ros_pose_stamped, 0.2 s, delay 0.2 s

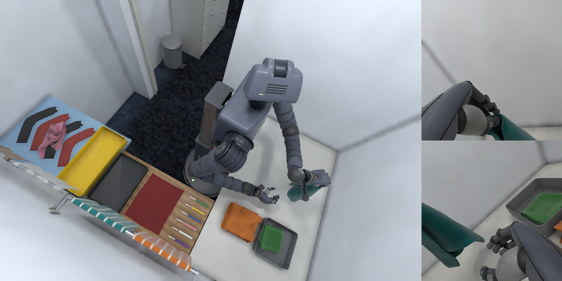R 439 -101 941, 52 79 -34, 80 -59 -14, 32, tips 14 24 125, 21 70 126, 4 71 126, -12 71 122, -27 73 109. L 555 -10 1170, 50 22 -84, -70 -47 -54, 0, tips 14 -41 125, 22 -55 127, 2 -52 126, -13 -47 122, -28 -49 109. Base. Camera 48 -497 2085, -10 38 -92, 85 51 12
right_pose: {position: {x: 0.4391, y: -0.1007, z: 0.9405}, orientation: {x: -0.748, y: -0.332, z: -0.484, w: 0.310}}
right_gripper: {position: 0.0317}
right_thumb: {thumb_x: 0.0145, thumb_y: 0.0236, thumb_z: 0.1248}
right_index: {index_x: 0.0211, index_y: 0.0699, index_z: 0.1255}
right_middle: {middle_x: 0.0041, middle_y: 0.0705, middle_z: 0.1256}
right_ring: {ring_x: -0.0124, ring_y: 0.0713, ring_z: 0.1216}
right_little: {little_x: -0.0275, little_y: 0.0731, little_z: 0.1092}
left_pose: {position: {x: 0.5546, y: -0.0102, z: 1.1703}, orientation: {x: -0.839, y: 0.463, z: -0.173, w: 0.228}}
left_gripper: {position: 0.0000}
left_thumb: {thumb_x: 0.0140, thumb_y: -0.0407, thumb_z: 0.1249}
left_index: {index_x: 0.0219, index_y: -0.0550, index_z: 0.1269}
left_middle: {middle_x: 0.0017, middle_y: -0.0524, middle_z: 0.1261}
left_ring: {ring_x: -0.0126, ring_y: -0.0472, ring_z: 0.1218}
left_little: {little_x: -0.0281, little_y: -0.0490, little_z: 0.1092}
base: {forward: 0.0000, left: 0.0000, turn_left: 0.000}

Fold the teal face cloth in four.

right_pose: {position: {x: 0.4391, y: -0.1007, z: 0.9406}, orientation: {x: -0.748, y: -0.333, z: -0.483, w: 0.310}}
right_gripper: {position: 0.0321}
right_thumb: {thumb_x: 0.0146, thumb_y: 0.0233, thumb_z: 0.1248}
right_index: {index_x: 0.0211, index_y: 0.0701, index_z: 0.1256}
right_middle: {middle_x: 0.0041, middle_y: 0.0707, middle_z: 0.1257}
right_little: {little_x: -0.0275, little_y: 0.0729, little_z: 0.1092}
left_pose: {position: {x: 0.5545, y: -0.0103, z: 1.1705}, orientation: {x: -0.839, y: 0.463, z: -0.173, w: 0.228}}
left_thumb: {thumb_x: 0.0220, thumb_y: -0.0877, thumb_z: 0.0948}
left_index: {index_x: 0.0186, index_y: -0.0247, index_z: 0.1115}
left_middle: {middle_x: 0.0054, middle_y: -0.0380, middle_z: 0.1182}
left_ring: {ring_x: -0.0125, ring_y: -0.0466, ring_z: 0.1211}
left_little: {little_x: -0.0280, little_y: -0.0490, little_z: 0.1092}
